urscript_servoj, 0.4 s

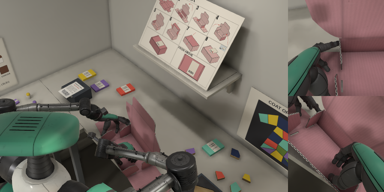R joints 100 24 -109 122 45 -89 116, 417 -3 848, 3 0 -100, 98 -18 3, 24, tips 15 27 124, 21 66 125, 4 66 125, -12 67 122, -28 69 109. L joints 66 57 -73 105 68 -46 53, 522 126 825, -18 -45 -87, -98 9 16, 96, tips -12 26 110, 58 -119 111, 4 -153 102, -10 -69 117, -38 -123 85. Torso joints 223. Base. Camera -201 -534 1972, 60 42 -68, 57 -82 0
servoj([1.7402, 0.4122, -1.9019, 2.1335, 0.7829, -1.5594, 2.0194]) # right
rq_move(192) # right
set_thumb([0.015, 0.027, 0.124]) # right
set_index([0.021, 0.066, 0.125]) # right
set_middle([0.004, 0.066, 0.125]) # right
set_ring([-0.012, 0.067, 0.122]) # right
set_little([-0.028, 0.069, 0.109]) # right
servoj([1.1503, 0.9986, -1.2729, 1.8282, 1.1915, -0.8074, 0.9262]) # left
rq_move(0) # left
set_thumb([-0.012, 0.026, 0.110]) # left
set_index([0.058, -0.119, 0.111]) # left
set_middle([0.004, -0.153, 0.102]) # left
set_ring([-0.010, -0.069, 0.117]) # left
set_little([-0.038, -0.123, 0.085]) # left
set_torso([0.223])
set_base([0.000, 0.000, 0.0000])

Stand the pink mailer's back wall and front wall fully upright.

servoj([1.7391, 0.4102, -1.9016, 2.1268, 0.7840, -1.5565, 2.0153]) # right
rq_move(214) # right
set_thumb([0.015, 0.031, 0.124]) # right
set_index([0.021, 0.063, 0.125]) # right
set_middle([0.004, 0.062, 0.125]) # right
set_ring([-0.012, 0.061, 0.122]) # right
set_little([-0.028, 0.063, 0.109]) # right
servoj([1.1430, 0.9880, -1.2795, 1.8014, 1.2152, -0.7979, 0.8921]) # left
set_thumb([-0.013, 0.026, 0.110]) # left
set_index([0.059, -0.117, 0.112]) # left
set_ring([-0.017, -0.083, 0.120]) # left
set_base([0.000, 0.000, -0.0002])
